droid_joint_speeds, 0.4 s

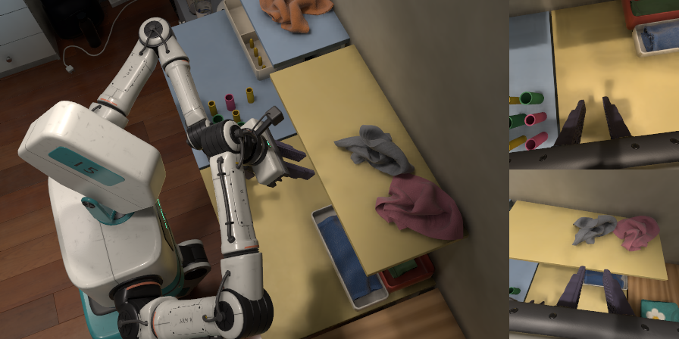R joints 136 25 -86 94 99 -97 70, 476 -81 471, 59 0 -81, 0 -100 0, 36. L joints 105 43 -104 135 -105 80 -86, 392 141 131, 35 0 -94, 0 -100 0, 36. Torso joints 302. Base. Camera 267 -600 1515, 9 46 -88, 93 -35 -9

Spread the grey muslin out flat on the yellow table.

[-0.02, -0.06, -0.02, -0.22, -0.17, 0.06, -0.18, 0.72, 0.00, 0.00, 0.00, 0.00, 0.00, 0.00, 0.00, 0.72, 0.000, 0.000, 0.000, 0.000]
